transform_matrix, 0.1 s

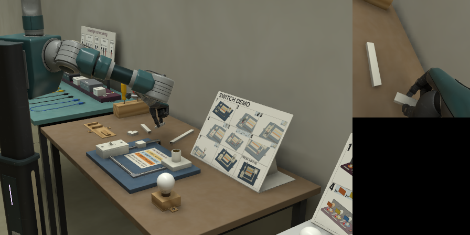R 557 -248 45, 2 -20 -98, 100 1 1, 6, tips 16 30 124, 17 59 126, 6 45 63, -10 42 57, -22 41 51. Base. Camera -1096 -1207 688, 84 44 -31, 46 -89 -1
matrix: -0.009 1.000 0.016 0.557 0.980 0.012 -0.199 -0.248 -0.199 0.013 -0.980 0.045; gripper: 0.006; thumb: 0.016 0.030 0.124; index: 0.017 0.059 0.126; middle: 0.006 0.045 0.063; ring: -0.010 0.042 0.057; little: -0.022 0.041 0.051
base: 0.000 0.000 0.000

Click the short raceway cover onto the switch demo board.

matrix: -0.242 0.967 0.080 0.502 0.922 0.255 -0.292 -0.247 -0.303 0.003 -0.953 0.052; gripper: 0.000; thumb: 0.018 0.052 0.117; index: 0.019 0.037 0.118; middle: 0.006 0.045 0.062; ring: -0.010 0.043 0.056; little: -0.021 0.041 0.051
